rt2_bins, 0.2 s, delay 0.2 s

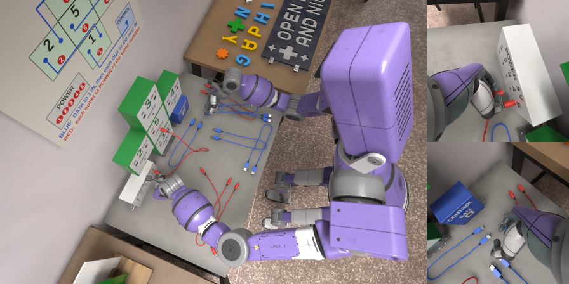R 521 -252 66, 24 70 -67, 29 -72 -63, 12, tips 17 28 106, 17 66 108, 7 44 74, -10 40 66. L 668 81 34, 37 -66 -66, -17 -74 64, 1, tips 17 -34 106, 18 -56 108, 7 -45 63, -10 -43 56. Base. Camera 391 268 1094, 7 -35 -93, -98 -18 -1

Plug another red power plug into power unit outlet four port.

0 128 128 128 128 128 128 223 128 128 128 128 128 128 128 128 128 128 128 128 128 128 128 128 128 128 255 128 131 130 127 125 130 128 128 128 128 128 127 128 128 128
